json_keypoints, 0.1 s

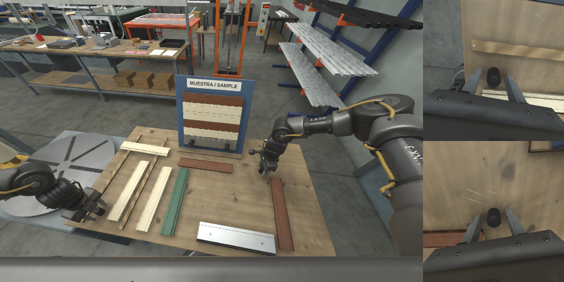R 506 -268 23, 0 0 -100, 100 3 0, 52. L 303 489 22, 0 0 -100, 96 -27 0, 52. Base. Head 0 49. Camera 128 0 680, 66 0 -75, 0 -100 0
{"right": {"points": [506.3, -268.6, 142.7, 470.0, -269.2, 22.7, 541.9, -267.3, 22.6]}, "left": {"points": [303.1, 489.4, 142.3, 337.9, 479.6, 22.4, 268.9, 499.0, 22.2]}, "base": [0.0, 0.0, 0.000], "head": [0.000, 0.849]}

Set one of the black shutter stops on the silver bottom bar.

{"right": {"points": [506.5, -268.6, 142.7, 470.2, -269.1, 22.8, 542.1, -267.3, 22.6]}, "left": {"points": [303.2, 488.5, 140.1, 338.1, 478.7, 20.3, 269.1, 498.1, 20.0]}}
